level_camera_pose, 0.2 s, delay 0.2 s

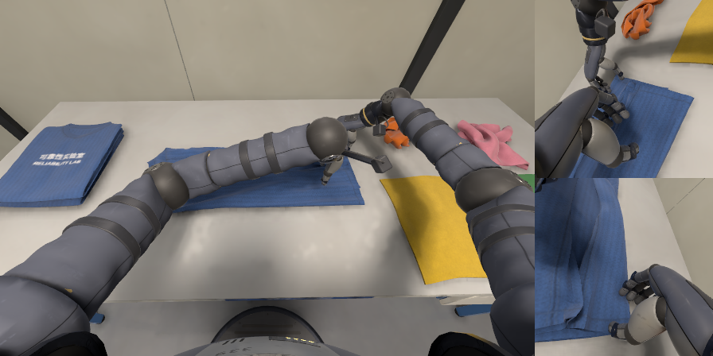R 238 524 544, 0 100 1, -92 -1 40, 42, tips 15 18 125, 21 75 125, 4 76 126, -12 76 121, -28 79 110. L 163 446 363, -1 100 0, -50 -1 -87, 39, tips 15 -20 124, 21 -74 125, 4 -74 125, -13 -75 122, -28 -77 110. Base. Head 0 52. Camera 1343, 0 79 62, 100 0 0
R560631386500600501408499540042t500500500i500500500m500500500r500500500l500500500 L541612341499600500450499413039t500500500i500500500m500500500r500500500l500500500 B500500500 E500500

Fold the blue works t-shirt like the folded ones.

R560632386500600501408499539042i501501500m501499499r500501500 L558620338500600500444500417040i500501500r500501500
